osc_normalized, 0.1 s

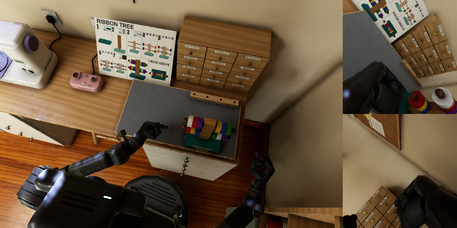R 424 -371 135, 66 70 25, 63 -71 31, 0, tips 21 44 80, 18 47 124, 6 43 75, -10 40 66, -22 39 60. L 386 29 141, 47 -88 -5, -81 -45 38, 0, tips 21 -44 80, 17 -48 124, 6 -44 75, -10 -40 66, -23 -38 60. Base. Camera 100 -119 1059, 36 15 -92, 38 -93 0

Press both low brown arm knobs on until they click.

[0.005, 0.002, -0.001, 0.000, 0.000, 0.000, 1.00, 0.000, 0.000, 0.000, 0.000, 0.000, 0.000, 0.000, 0.000, 0.000, 0.000, 0.000, 0.000, 0.000, 0.000, 0.000, 0.000, 0.000, 0.000, 0.000, 0.000, 0.000, 1.00, 0.000, 0.000, 0.000, 0.000, 0.000, 0.000, 0.000, 0.000, 0.000, 0.000, 0.000, 0.000, 0.000, 0.000, 0.000, 0.000, 0.000, 0.000]
